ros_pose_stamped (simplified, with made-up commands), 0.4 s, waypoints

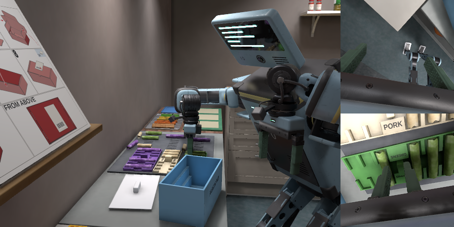R 371 -232 72, 1 0 -100, -49 -87 -1, 25. L 401 358 229, 0 -1 -100, 0 -100 1, 110. Base. Camera 940 996 519, -35 -91 -21, -93 36 0
right_pose: {position: {x: 0.3710, y: -0.2323, z: 0.0715}, orientation: {x: -0.967, y: 0.254, z: -0.003, w: 0.003}}
right_gripper: {position: 0.0253}
left_pose: {position: {x: 0.4013, y: 0.3584, z: 0.2295}, orientation: {x: 1.000, y: -0.001, z: 0.002, w: 0.003}}
left_gripper: {position: 0.1100}
base: {forward: 0.0000, left: 0.0000, turn_left: 0.000}

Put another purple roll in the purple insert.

right_pose: {position: {x: 0.3292, y: -0.3855, z: 0.0712}, orientation: {x: -0.966, y: 0.259, z: -0.002, w: -0.002}}
left_pose: {position: {x: 0.4008, y: 0.3575, z: 0.2297}, orientation: {x: 1.000, y: -0.001, z: 0.002, w: 0.002}}
